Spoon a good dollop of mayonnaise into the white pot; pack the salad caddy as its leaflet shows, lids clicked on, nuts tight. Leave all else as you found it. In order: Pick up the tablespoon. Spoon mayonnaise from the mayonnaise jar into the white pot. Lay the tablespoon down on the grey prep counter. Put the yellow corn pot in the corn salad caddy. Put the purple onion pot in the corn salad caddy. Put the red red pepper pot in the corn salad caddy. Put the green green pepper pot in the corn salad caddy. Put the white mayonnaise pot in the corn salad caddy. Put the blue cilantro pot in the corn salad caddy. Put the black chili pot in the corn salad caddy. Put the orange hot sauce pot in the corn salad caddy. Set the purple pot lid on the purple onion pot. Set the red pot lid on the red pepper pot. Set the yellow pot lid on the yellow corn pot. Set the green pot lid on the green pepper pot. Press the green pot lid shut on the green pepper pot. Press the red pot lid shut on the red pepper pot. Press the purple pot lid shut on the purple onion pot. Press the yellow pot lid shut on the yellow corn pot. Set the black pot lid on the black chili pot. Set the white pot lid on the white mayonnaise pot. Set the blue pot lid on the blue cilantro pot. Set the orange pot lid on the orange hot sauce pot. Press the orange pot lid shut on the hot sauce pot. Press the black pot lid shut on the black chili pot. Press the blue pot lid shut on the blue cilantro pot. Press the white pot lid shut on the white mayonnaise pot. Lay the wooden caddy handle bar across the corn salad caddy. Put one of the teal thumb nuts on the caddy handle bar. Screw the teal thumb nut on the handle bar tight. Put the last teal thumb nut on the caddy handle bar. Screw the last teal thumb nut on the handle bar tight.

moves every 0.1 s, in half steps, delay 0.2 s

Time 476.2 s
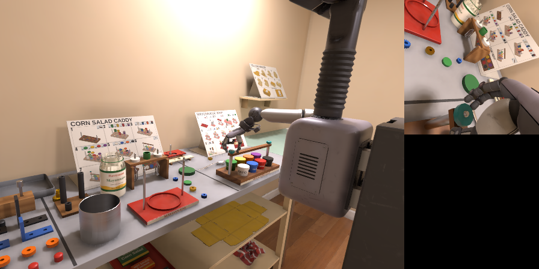C513 R539576511501600500401501490038t512513605i520564605m505564605r492534555e625528481

R498496496500366504500e388504524
R498496494500382502500
R498496496500420502500
R500498496
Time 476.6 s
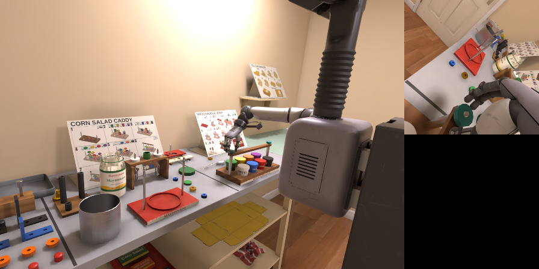C513 R539575511500600500433500426038t512513605i520564605m505564605r492534555e608528486

hold
hold
hold
Rt500503500i500498500m500498500
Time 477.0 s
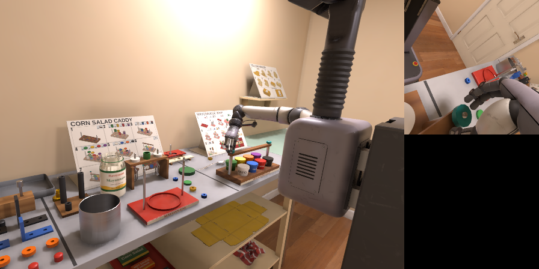C513 R539575511499600500454499411038t512513605i520564605m505564605r492534555e603528486

Rt500506500i500495500m500496500
Rm500496500
Rt500505500i500496500m500496500
Rt500505500i500496500m500496500
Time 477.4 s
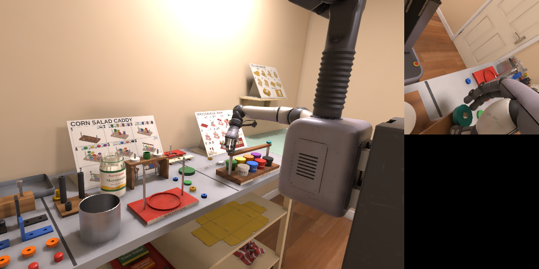C513 R539575511499600500454499411030t513518605i520561605m505561605r492534555e603528486

Rt500499500i500496500m500496500
Rt500503499i499500500m501500500
Rt501513497i499496499m500496499r500500499
Rt503526492i498490497m500491496r500500497
Rt504533486i498486495m499487494
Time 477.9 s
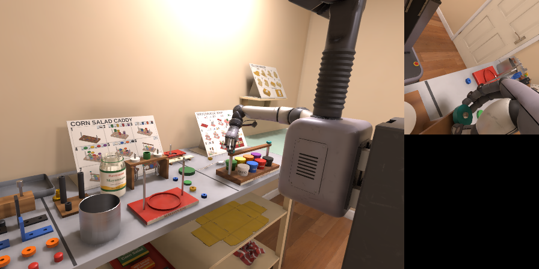C513 R539575511499600500454500411024t513521604i520557605m505557605r492534555e603528486

R498496494500502500500t503531487
R498496494500532500500t503531487i498484495m500486494r500500498
R496496496500572500500i499485495r500500498
R496496496500606500500t502528489i499486496m500487495r500500498e600502484
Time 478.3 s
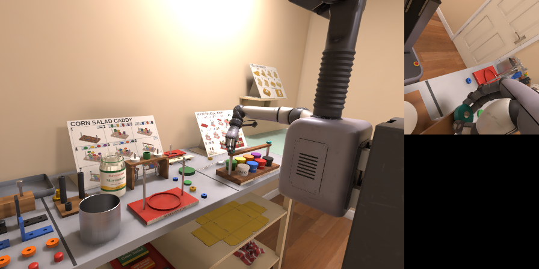C513 R539576511500600500447500415021t513522604i519556605m505556604r492534551e604528486

R498496496500624500500t502525491i499489497m499489497r500500498
R498498498500630502500t501517494i498493498m499493498r500500498
R496498498500632502500t501512497i499496499m500495499r500501498
R496498498498630502500
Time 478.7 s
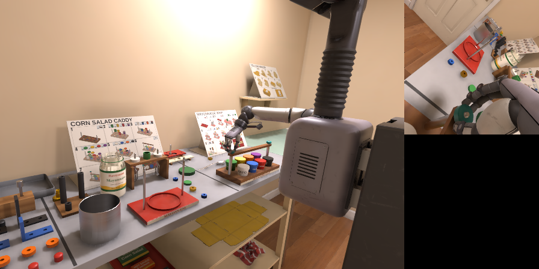C513 R539576511501600501410501457021t512522604i520555605m505557605r492534549e620528483

R496498500498628504500t502514497i499494499m500494498r500501499
R496498500498628504500t502516496m499493498r500501499e536500484
R496498500500626504500
R496498500500628502500t502515496
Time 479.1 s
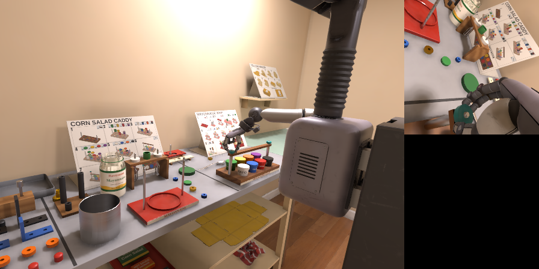C513 R539576511501600500406501535022t512522604i520556605m505557605r492535548e630527479

R498498502500630502500t503514496r499501499
R498498502502634502500e446486522
R498498502502634502500t503513497m500494498
R498498502502634502500t502510497i499495498m500495498
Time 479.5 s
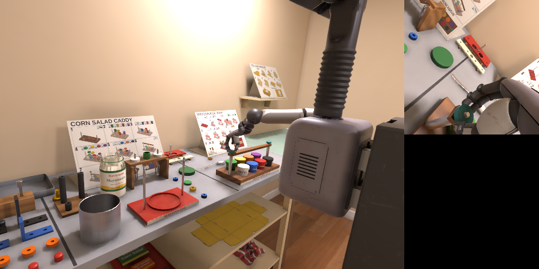C513 R539576511501600499444501583022t512522604i520556605m505557605r491536547e627525481

R500498502502634502500t502512497m500494498e394486526
R500498500502608500500t502514497
R500498500502570500500t503514496i499496499m500495498
Rt505518495i499494499m500493498
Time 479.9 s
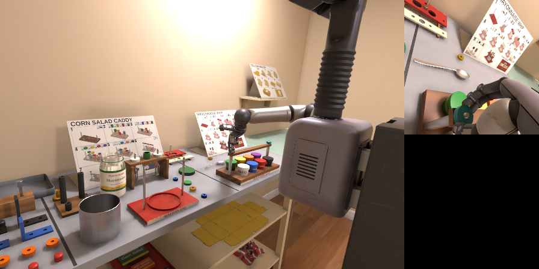C513 R539576511499600499513501599022t511521604i520555604m505556605r491536547e612523485

Rt507520494i499493498m500491497
Rt507522493
Rt507521494i498493498
Rt505514497i499496499m499494498
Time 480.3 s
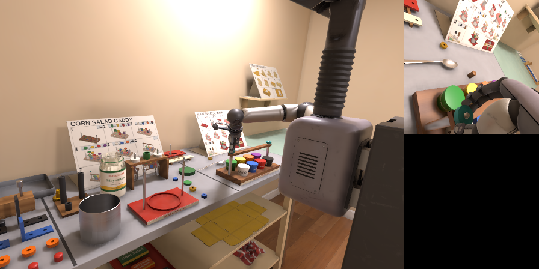C513 R539576511499600500527500596021t510521604i520554605m506557605r491536547e608522485

R502498498500498500500t501504500i500499500m500498500
R502498498500488500500t500499500i500501500m500501500
R502498498500448500500t500498500i500502500m500502500
R500498498500406500500t501497500i500504500m500504500
R500498498500372500500t500496500i500505500m500505500
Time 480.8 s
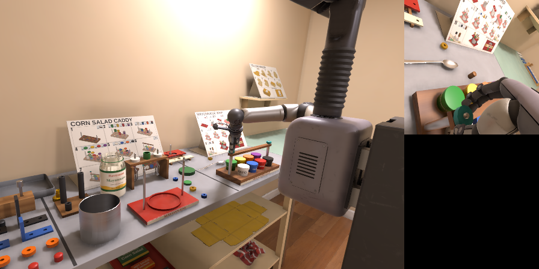C513 R539576511500600500519500598025t509519605i520556605m506558605r491536547e610522485

R500498496502358500500t501495499i500507500m500506500r500499504e604526470
R498496494502354502500t502496499
R498496496502358502500t502498500r500499504
R498494498502364504500i499502500r501499504
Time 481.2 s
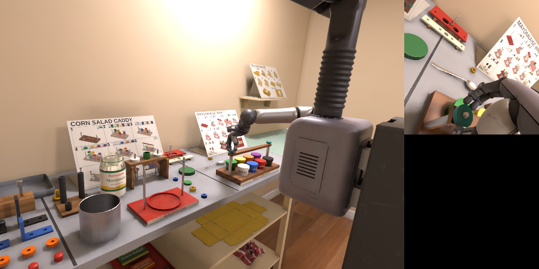C513 R539576511501600499449502586037t511514604i520563605m506564605r491535549e626525481

R498496500502370504500t501501500r501499504
R498494500504394506500t501501500r500499504
R496496500504432504500
R496496498502466504500
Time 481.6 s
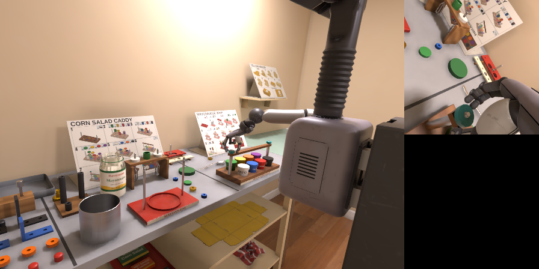C513 R539576511501600499405501531038t512514604i520564605m505565605r492534554e630527479

hold
hold
R500498498
hold
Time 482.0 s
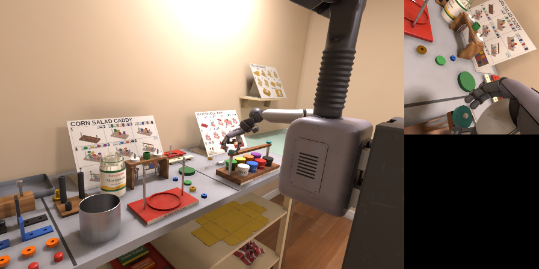C513 R539575511499600500401499517038t512514604i520564605m505565605r491534555e630527479

Rt500504500i500497500m500496500
R500502498t500512500i500489500m500488500
R500504498
Rt500503499i500499500m500499499
R498504498500500498500t501513496i500499499m499498497r500500498
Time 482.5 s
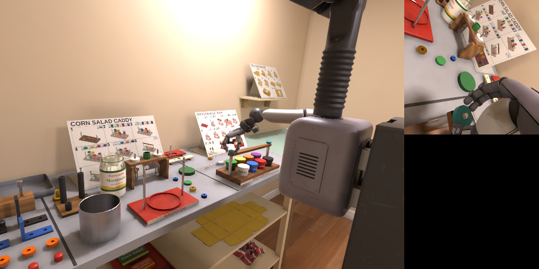C513 R539575511499600500401499517024t513520605i520557605m506556606r491534555e630527479

Rt503524491i499492497m499491495
Rt503530488i498487496m499487495r500500497
hold
Rt503529488i498486496m500485495r500500498
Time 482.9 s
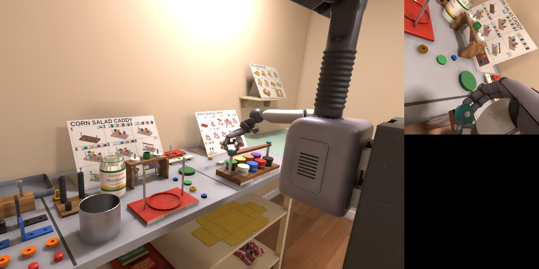C513 R539576511500600500401500517021t513523604i519556604m505557604r491534553e630527479

Rr500500498
R496500500500506500500r500500498
R496500500500522500500t503530487r500501498
R498500500500540500500
R498500500500554500500r500501498
R498500500500562500500
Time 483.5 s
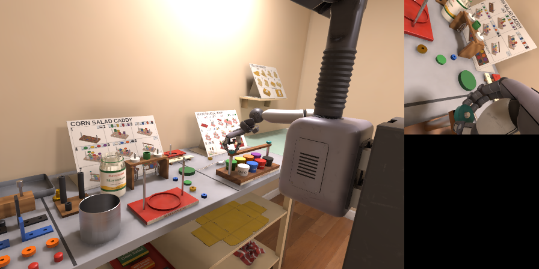C513 R539576511500600500403500522021t512522604i519555604m505556604r491535550e630527479

R498500502500564500500
R498502504500566500500t508530487m499485493r500501498e492502504
R498502504502566500500
R500502504502566500500
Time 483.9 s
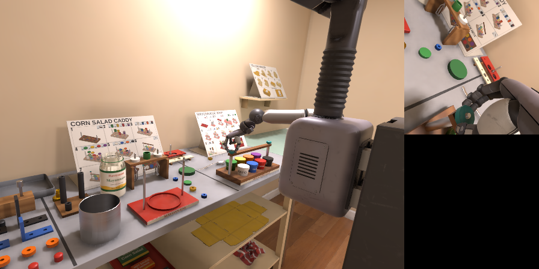C513 R539576511500600499417500556020t508523603i520554604m506557605r491535548e630526479

R500500504500566500500t511530487i498489496
R502500504500562500500
R502500504500546500500t513530487m498483493
R502500504500528500500
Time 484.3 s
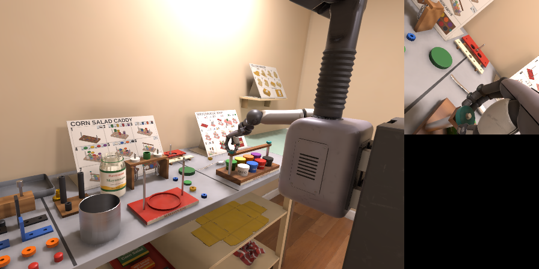C513 R538576511499600500438500579020t506523603i520554604m506558605r491536547e627526480

Rt515531487
hold
Rt516531486m501484493
hold
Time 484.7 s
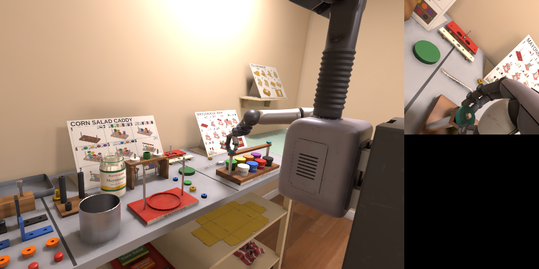C513 R538576511499600500451500587019t505523603i520554604m504557605r491536547e626525481

Rt509517495i498494498m500492497
Rt499500500i500499500m498500500
Rt498499500i501500500m498502501
Rt498498500i500501500m499504501
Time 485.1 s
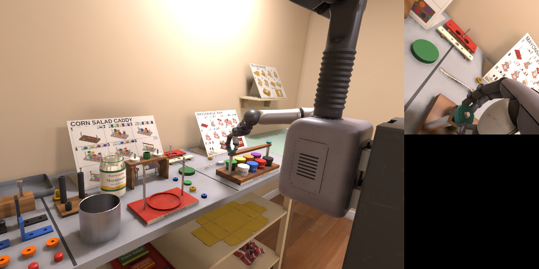C513 R539576511499600500451500587020t507523603i520556604m505556604r491536547e626525481

Rt500497500i500503500m500505500
Rt502491500i500508500m500509500r500499502
Rt505489500i500510500m501508500r500498505
Rt505492500r501498506
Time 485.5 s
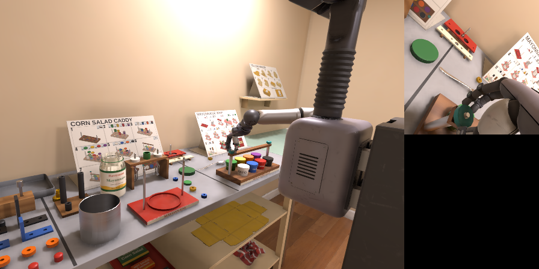C513 R539576511499600500452500588027t505519604i521558605m503560605r491536547e626525481

Rt504497501i499504501m501502500r501499505
Rt503500501m501501500r500500504
R500486498i499501500
R500462498r500500502
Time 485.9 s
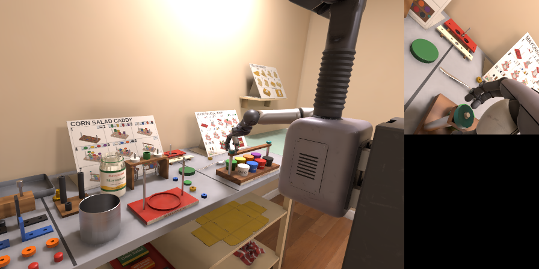C513 R539576511499600500452500588044t511510604i520567605m504567605r492534553e626525481

R498430498
R498400498
R498390496
R498400496
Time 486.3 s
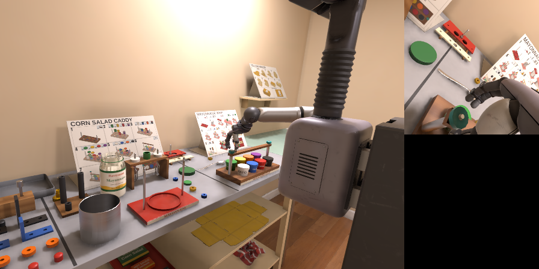C513 R539570511499600500452500588044t512511605i520567605m505567605r492534555e626523481

R500428496
R500458498
hold
hold
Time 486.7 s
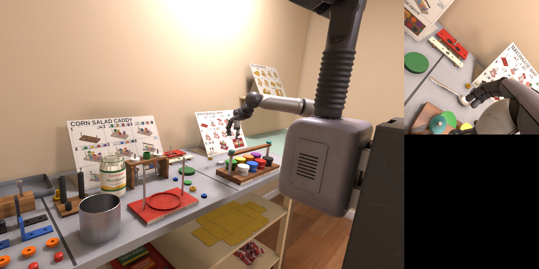C513 R539555511499600500452500588044t512511605i520568605m505567605r492534555e625519480

hold
hold
hold
hold
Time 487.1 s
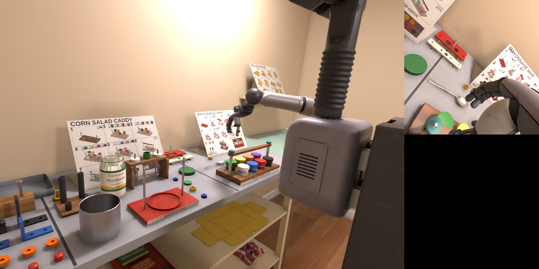C513 R539554511499600500452500588044t512511605i520568605m505567605r492534555e625519480

R498500498
hold
hold
hold
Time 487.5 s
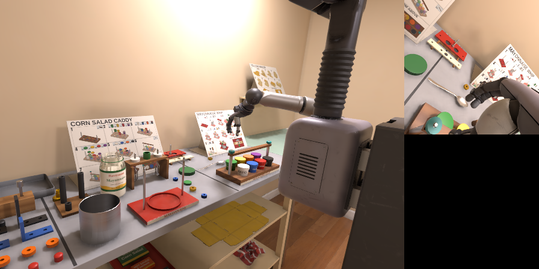C513 R539554511499600500452500588044t512511605i520568605m505567605r492534555e625519480

hold
hold
hold
hold
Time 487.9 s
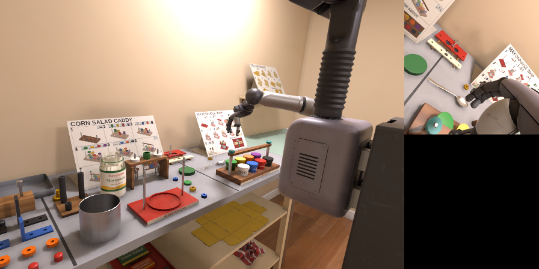C513 R539554511499600500452500588044t512511605i520568605m505567605r492534555e625519480

done
